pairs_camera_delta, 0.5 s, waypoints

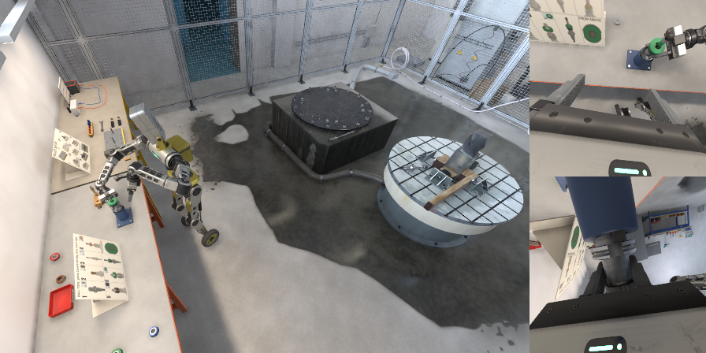R -1049 209 1720, 68 70 -23, 69 -52 50, 39. L -838 101 1517, -44 72 54, -34 -69 64, 110. Base. Camera 1570, 1 -68 -73

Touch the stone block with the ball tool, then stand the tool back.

R: position x=-1 y=+13 z=+17 rotation rx=+0.7 ry=-1.9 rz=+0.0 grip=-39 | L: position x=-1 y=+1 z=-1 rotation rx=+0.0 ry=+0.1 rz=+0.0 grip=+1 | base forward=+0 left=+0 turn_left=+0.0
